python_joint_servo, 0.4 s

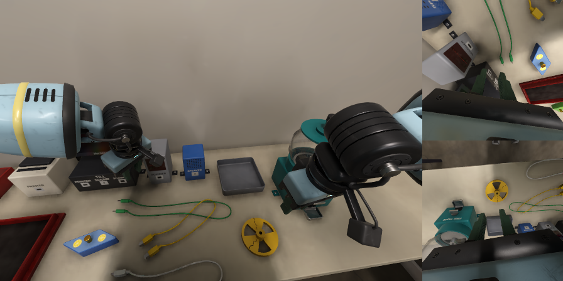R joints 130 57 -100 142 -86 83 -106, 333 -206 223, 19 3 -98, -18 98 0, 30. L joints 129 29 -119 102 -92 76 -59, 520 189 164, 22 22 -95, -77 64 -3, 27. Torso joints 475. Base. Camera 152 -9 557, 78 -8 -62, -10 -99 0
right.servo_j([2.270, 0.990, -1.745, 2.471, -1.493, 1.451, -1.849])
right.gripper.move(0.030)
left.servo_j([2.253, 0.515, -2.084, 1.780, -1.604, 1.324, -1.038])
left.gripper.move(0.027)
torso.move(0.475)
base.move(0.000, 0.000, 0.000)

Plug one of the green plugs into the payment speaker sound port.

right.servo_j([2.216, 1.014, -1.786, 2.467, -1.601, 1.407, -1.889])
left.servo_j([2.123, 0.443, -2.187, 1.654, -1.722, 1.335, -0.711])
